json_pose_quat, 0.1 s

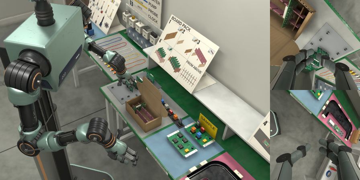R 439 -216 291, 47 15 -87, 88 -8 46, 20, tips 0 -19 145, 12 18 146, -12 18 146. L 244 422 136, 15 35 -93, -99 12 -12, 4, tips 0 11 145, 12 -10 147, -12 -10 146. Base. Camera 656 -916 1341, -20 72 -67, 96 26 0
{"right": {"position": [0.439, -0.216, 0.291], "rotation": [0.111, 0.698, 0.670, 0.227], "gripper": 0.020, "thumb": [0.000, -0.019, 0.145], "index": [0.012, 0.018, 0.146], "middle": [-0.012, 0.018, 0.146]}, "left": {"position": [0.244, 0.422, 0.136], "rotation": [0.175, -0.659, 0.727, 0.079], "gripper": 0.004, "thumb": [0.000, 0.011, 0.145], "index": [0.012, -0.010, 0.147], "middle": [-0.012, -0.010, 0.146]}, "base": [0.000, 0.000, 0.000]}

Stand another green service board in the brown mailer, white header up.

{"right": {"thumb": [0.000, -0.020, 0.145]}, "left": {"position": [0.229, 0.468, 0.135], "rotation": [0.153, -0.750, 0.634, 0.111]}}
